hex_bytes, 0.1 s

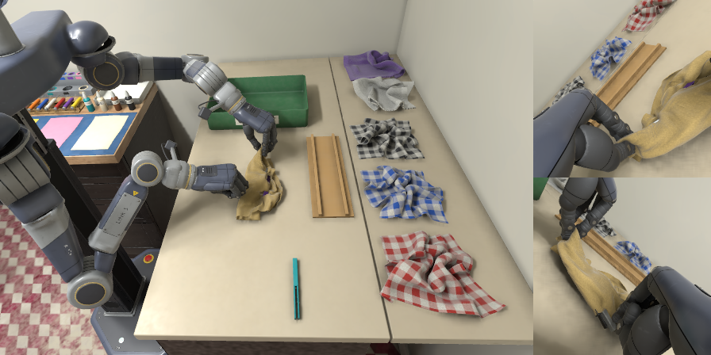R -111 612 578, 40 91 7, 90 -41 15, 0, tips 21 44 80, 17 47 124, 6 44 74, -10 40 66, -22 39 60. L -47 588 716, 13 99 -6, -92 14 38, 0, tips 16 -37 125, 22 -50 126, 8 -51 126, -13 -47 122, -27 -49 109. Base. Camera 641, -5 70 72, 100 7 0

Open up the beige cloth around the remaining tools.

7FF7FD814800800800FFF8008008008008008008008008008008008008008008007F3804819800800800FFF800800800800800800800800800800800800800800800800800800
